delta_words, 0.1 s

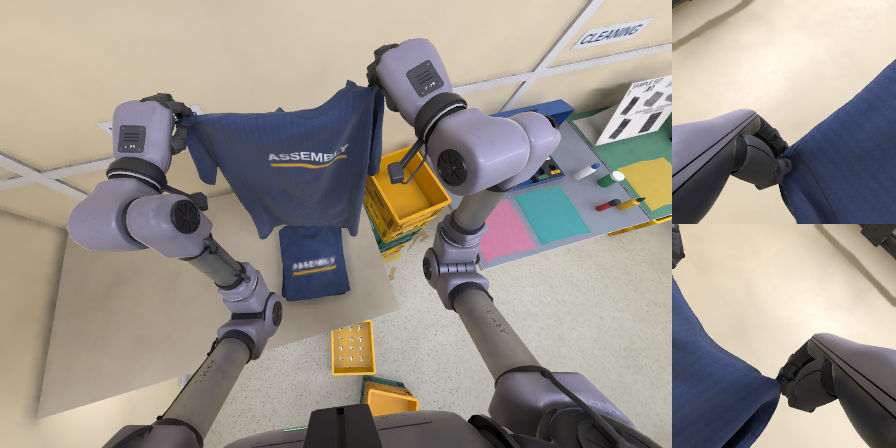R 73 272 363, -15 64 75, -46 -72 52, 0, tips 12 53 119, 21 57 126, 5 56 125, -11 51 122, -29 52 109. L -278 321 324, -8 64 76, -5 76 -65, 0, tips 15 -49 121, 22 -60 126, 5 -58 125, -11 -53 122, -29 -54 109. Base. Camera 1006, 0 93 36, 100 0 0

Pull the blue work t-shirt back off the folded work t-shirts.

R right 0t509527481i498475488m500488494r500500500l500500500 L right 0t506469478i498526489m500513494r500500500l500500500 B499501501
